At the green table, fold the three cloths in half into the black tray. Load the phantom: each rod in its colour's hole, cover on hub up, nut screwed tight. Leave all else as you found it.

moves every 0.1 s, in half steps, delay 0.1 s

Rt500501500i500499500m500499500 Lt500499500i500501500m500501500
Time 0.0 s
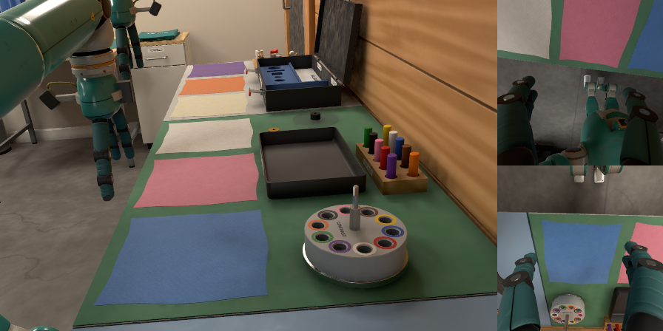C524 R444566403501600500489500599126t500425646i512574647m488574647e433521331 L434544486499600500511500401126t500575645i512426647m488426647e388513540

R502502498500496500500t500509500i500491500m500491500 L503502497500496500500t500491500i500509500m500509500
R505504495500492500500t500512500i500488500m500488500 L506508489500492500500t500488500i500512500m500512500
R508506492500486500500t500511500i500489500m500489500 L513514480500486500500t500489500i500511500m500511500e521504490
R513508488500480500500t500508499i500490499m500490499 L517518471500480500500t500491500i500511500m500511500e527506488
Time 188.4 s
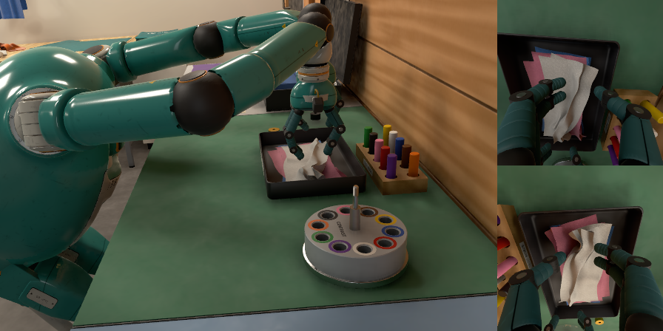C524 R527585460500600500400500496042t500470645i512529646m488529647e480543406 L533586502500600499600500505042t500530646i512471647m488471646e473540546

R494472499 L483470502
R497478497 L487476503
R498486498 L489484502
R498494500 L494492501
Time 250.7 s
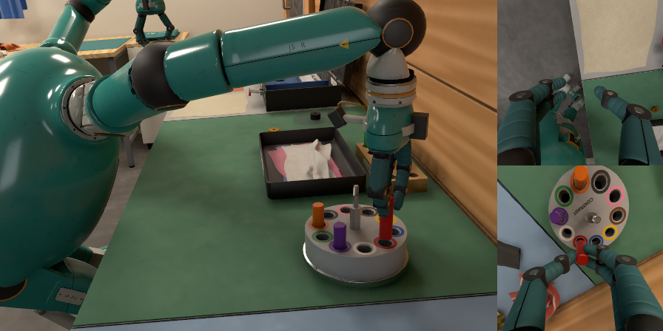C524 R542577382503600502552497585008t500487645i512512646m488512647e469531399 L424549607500600501599500483042t500530646i512471647m488471646e361523632

R502506500502500502500
R502506500
R500506500
R500506500
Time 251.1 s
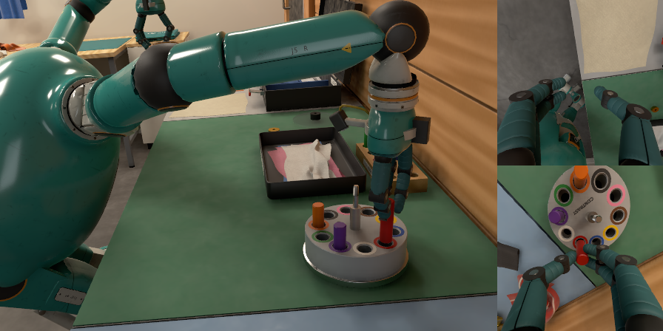C524 R542578382502600503552497585008t500487645i512512646m488512647e470532399 L424549607500600501599500483042t500530646i512471647m488471646e361523632

R500506500
R500508500
R500508500
R500506500
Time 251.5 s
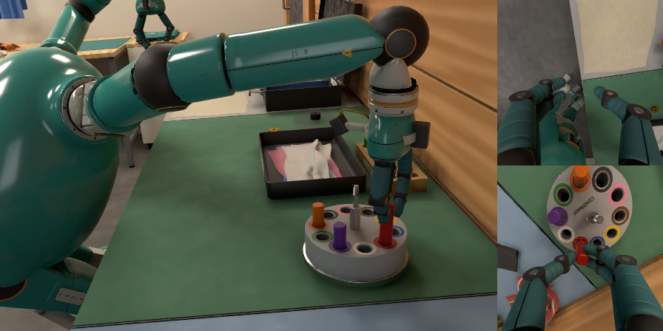C524 R542580382502600503552497585008t500487645i512512646m488512647e470532399 L424549607500600501599500483042t500530646i512471647m488471646e361523632

R500506500
R500506500
R500506500
R500506500
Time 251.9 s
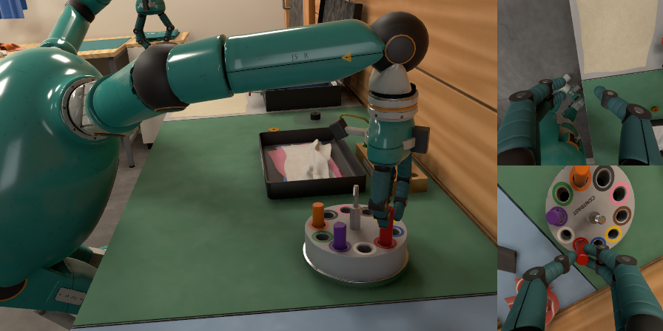C524 R542581382502600503552497585008t500487645i512512646m488512647e470532399 L424549607500600501599500483042t500530646i512471647m488471646e361523632

R500506500
R500508500
R500508500
R500506500
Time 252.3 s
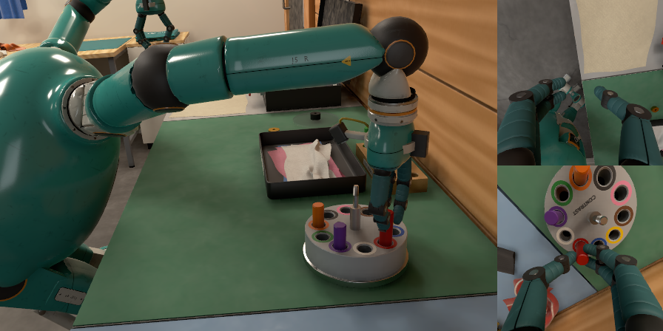C524 R542583382502600503552497585008t500487645i512512646m488512647e469532399 L424549607500600501599500483042t500530646i512471647m488471646e361523632

R500506500
R500506500
R500506500
R500506500
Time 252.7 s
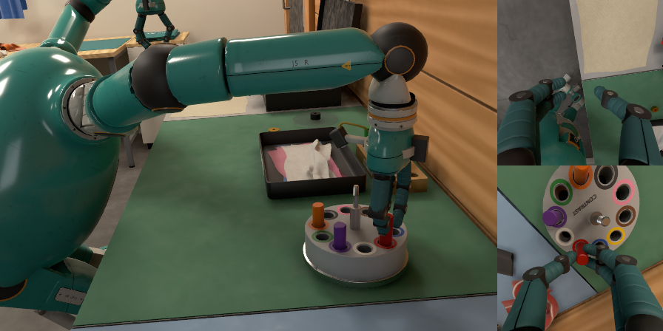C524 R542584382502600503552497585008t500487645i512512646m488512647e469532399 L424549607500600501599500483042t500530646i512471647m488471646e361523632

R500506500
R500506500
R500506500
R500508500
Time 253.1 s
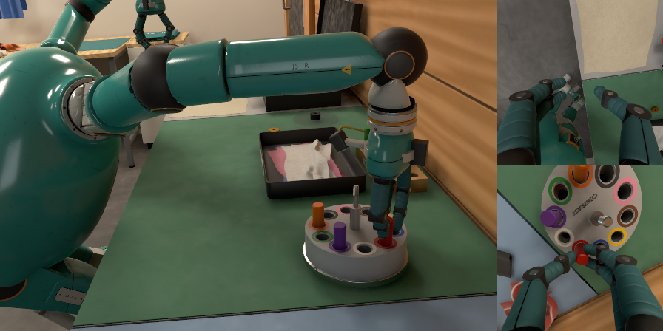C524 R542586382502600503552497585008t500487645i512512646m488512647e469532399 L424549607500600501599500483042t500530646i512471647m488471646e361523632

R500508500
R500506500
R500500500t500510496i500492497m500490496
hold
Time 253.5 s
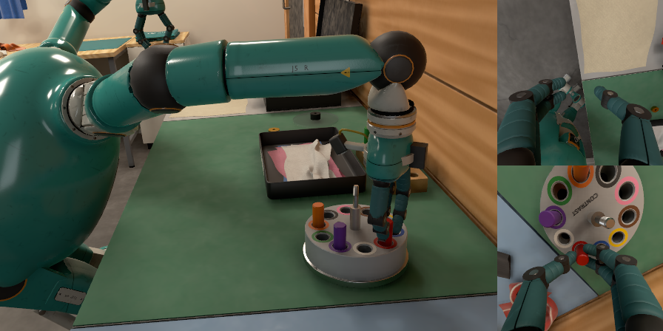C524 R542586382502600503552497585008t500487645i512512646m488512647e469532398 L424549607500600501599500483042t500530646i512471647m488471646e361523632

hold
hold
hold
hold
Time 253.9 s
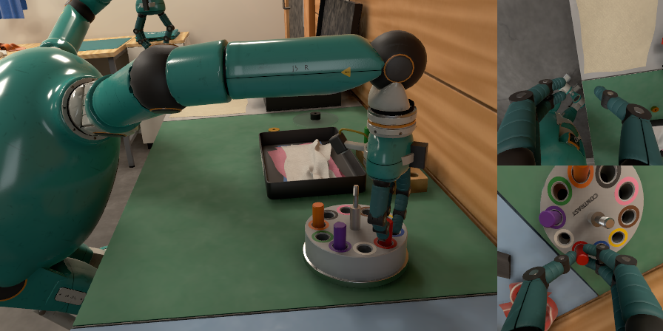C524 R542586382502600503552497585008t500487645i512512646m488512647e469532398 L424549607500600501599500483042t500530646i512471647m488471646e361523632

Rt500505498i500495498m500495498
Rt500501500i500499500m500499500
Rt500499500i500501500m500501500
Rt500497500i500503500m500503500
Rt500496500i500504500m500504500
Rt500495500i500505500m500506500
Rt500496500i500505500
Ri500503500m500503500
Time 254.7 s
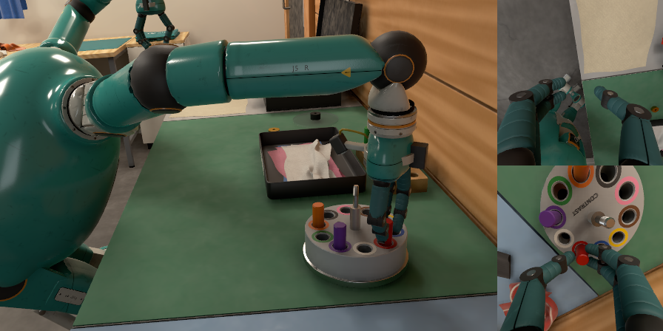C524 R542586382502600503552497585017t500483645i512516646m488516647e469532398 L424549607500600501599500483042t500530646i512471647m488471646e361523632

hold
Rt500499500
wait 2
R500494500
R500490500
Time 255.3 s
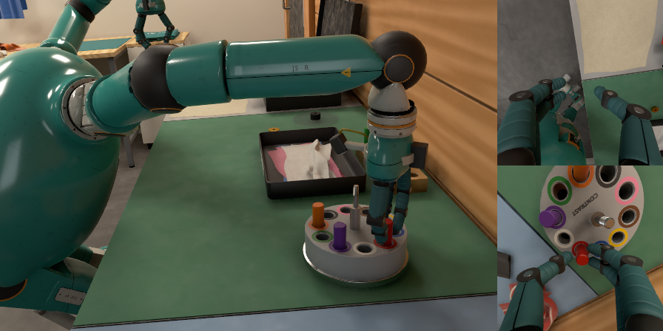C524 R542586382502600503552497585022t500480645i512519646m488519647e469532398 L424549607500600501599500483042t500530646i512471647m488471646e361523632

R500484500
R500478500
R500472500
R500466500
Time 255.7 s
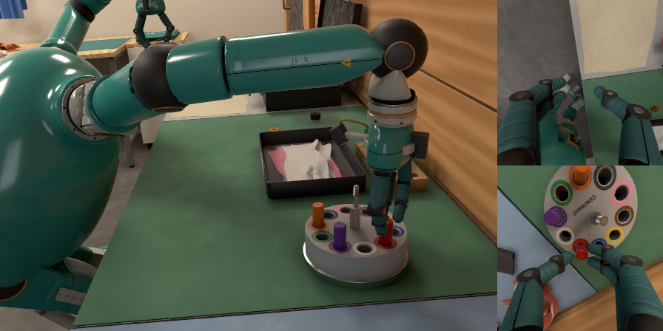C524 R542581382502600503552497585022t500480645i512519646m488519647e470532399 L424549607500600501599500483042t500530646i512471647m488471646e361523632

R500458500
R502452502
R505452513500498500500
R512458527500492500500
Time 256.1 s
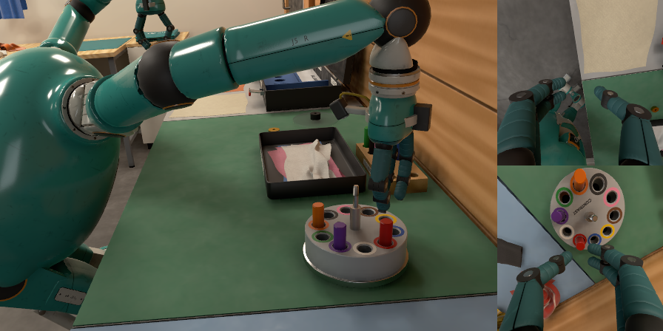C524 R542572383502600503552496585022t500480645i512519646m488519647e471531400 L424549607500600501599500483042t500530646i512471647m488471646e361523632

R520476549500486502500
R526494567500482502500
R531502574498482500500
R533504575498482500500
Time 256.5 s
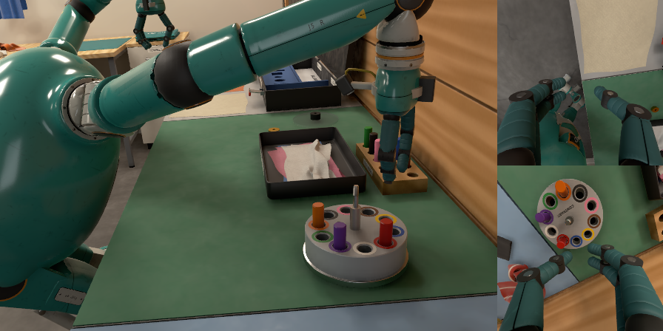C524 R548568396501600502541498591022t500480645i512519646m488519647e477533404 L424549607500600501599500483042t500530646i512471647m488471646e361523632

R531502574500480500500
R531502574500480500500
R531502572500480500500
R531502574500480500500
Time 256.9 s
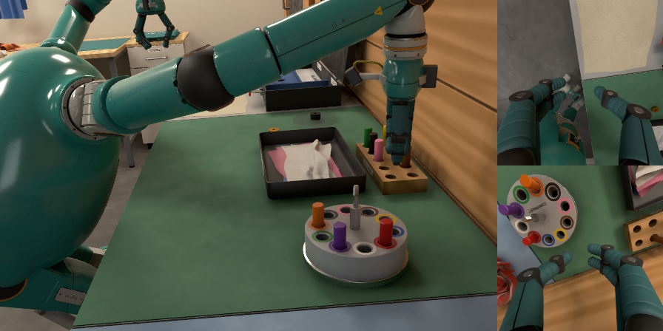C524 R554568411501600502529498596022t500480645i512519646m488519647e483535409 L424549607500600501599500483042t500530646i512471647m488471646e361523632

R531504574500480500500
R531504572498482500500
R530506570498484500500
R528508568500484500500
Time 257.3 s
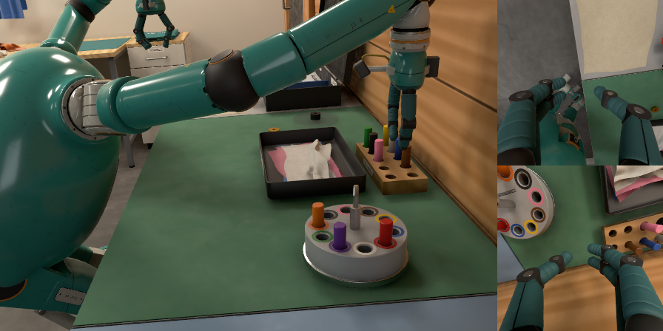C524 R562569429500600501513499599022t500480645i512519646m488519647e494540420 L424549607500600501599500483042t500530646i512471647m488471646e361523632

R527512563500486500500
R526514559500490500500
R524516557500492500500
R522516556500492500500
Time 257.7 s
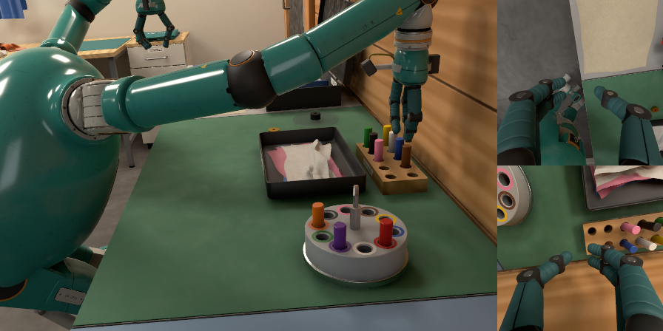C524 R568572442500600501504499600022t500480645i512519646m488519647e500542430 L424549607500600501599500483042t500530646i512471647m488471646e361523632

R522516556498492500500
R523516554498492500500
R521520552500492500500
R519522543500492500500
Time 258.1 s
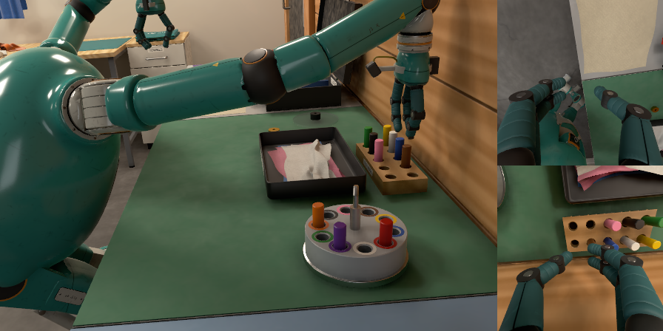C524 R573576454500600500498500600022t500480645i512519646m488519647e504543441 L424549607500600501599500483042t500530646i512471647m488471646e361523632

R513524525
R504522509
R500518500
R500512498
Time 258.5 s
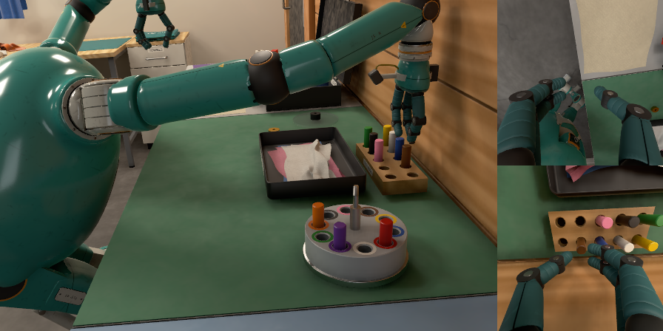C524 R574580458500600500496500600022t500480645i512519646m488519647e505545444 L424549607500600501599500483042t500530646i512471647m488471646e361523632

R500508500
hold
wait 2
R500502500
R502506500
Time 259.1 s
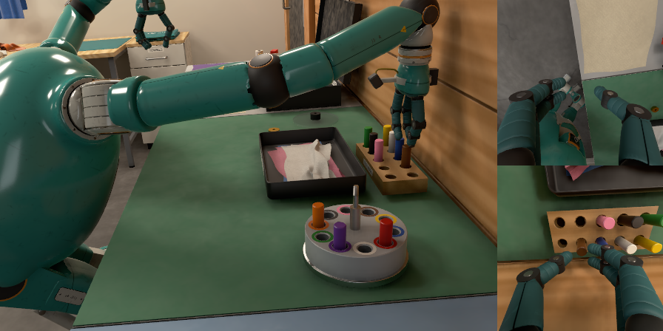C524 R574581458500600500496500600022t500480645i512519646m488519647e505546443 L424549607500600501599500483042t500530646i512471647m488471646e361523632

R502510500
R500514500e496502491
R500516500e496502489
R500518500
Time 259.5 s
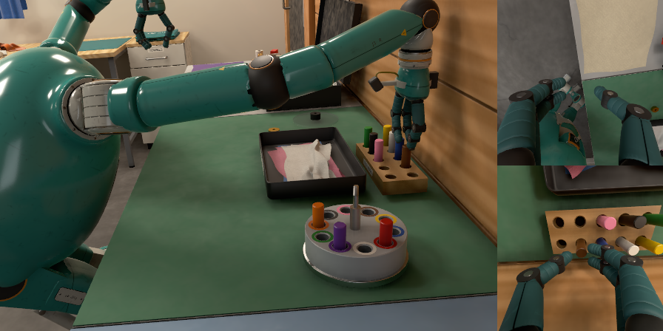C524 R574584458500600500496500600022t500480645i512519646m488519647e505547442 L424549607500600501599500483042t500530646i512471647m488471646e361522632

R500518500
R500516500
R500510500
R500508500
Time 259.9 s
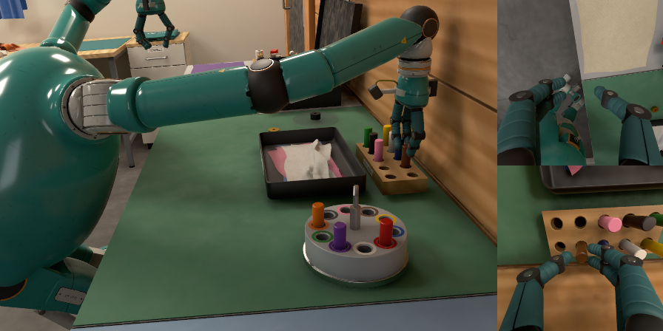C524 R575588458500600500496500600022t500480645i512519646m488519647e505548441 L424549607500600501599500483042t500530646i512471647m488471646e361522632

hold
hold
hold
Rt500505500i500496500m500494500
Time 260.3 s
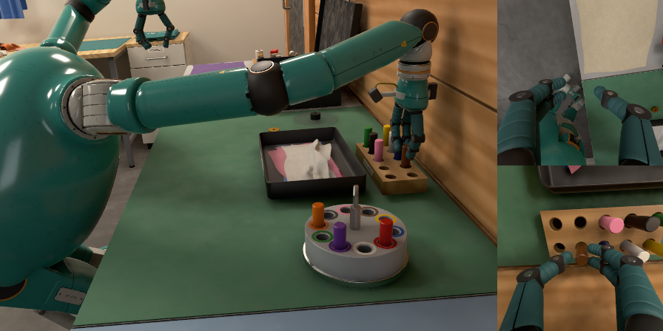C524 R575588458500600500496500600022t500480645i512519646m488519647e505549440 L424549607500600501599500483042t500530646i512471647m488471646e361522632

hold
hold
Rt500505500i500496500m500494499
Rt500505500i500496500m500494499
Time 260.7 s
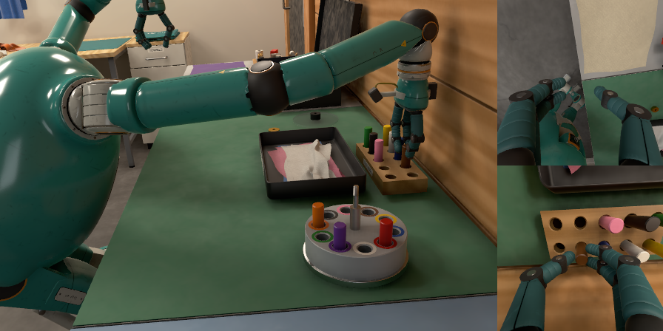C524 R575588458500600500496500600014t500484645i512515646m488514647e505549440 L424549607500600501599500483042t500530646i512471647m488471646e361522632

Rt500505500i500496500m500494500
Rt500501500i500499500m500499500
Rt500506497i500497498m500496498
Rt500511495i500493497m500492496
